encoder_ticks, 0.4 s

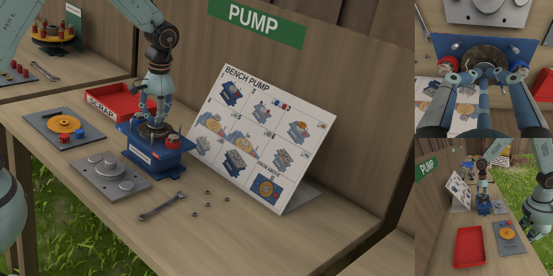R joints 10 19 107 2 46 -75, 450 -84 143, 1 0 -100, 45 89 0, 9, tips 0 -12 147, 10 7 147, -11 6 147. Torso joints 287. Base. Camera -324 -1022 758, 64 60 -48, 73 -68 12
2166,2264,3270,2067,2570,1195,9,0,-12,147,10,7,147,-11,6,147,287,0,0,2048

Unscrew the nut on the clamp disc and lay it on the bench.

2163,2265,3269,2063,2573,613,0,0,-7,145,5,2,143,-2,4,143,287,0,0,2048
